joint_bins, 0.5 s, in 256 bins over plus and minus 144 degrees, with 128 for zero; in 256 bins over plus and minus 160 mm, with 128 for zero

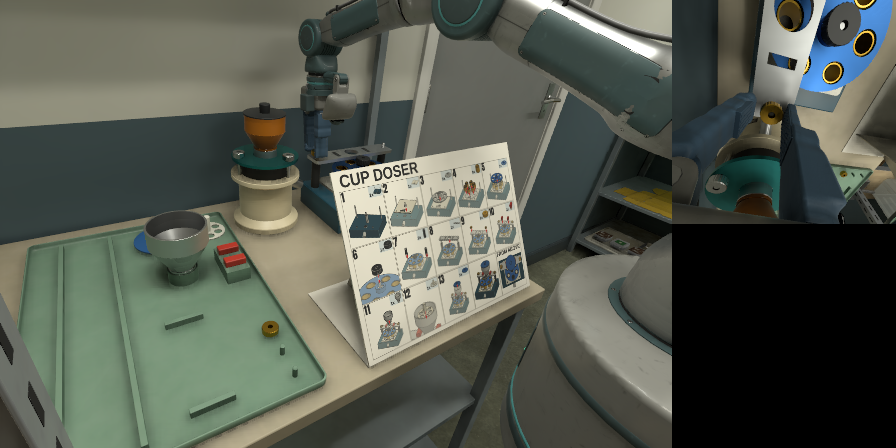R joints -7 64 46 1 76 -81, 751 89 162, -11 1 -99, -99 4 11, 35. Torso joints 255. Base. Camera -3 557 483, 70 -50 -50, -54 -84 8

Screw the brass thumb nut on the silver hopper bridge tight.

127 127 131 123 124 78 101 128 128 128 128
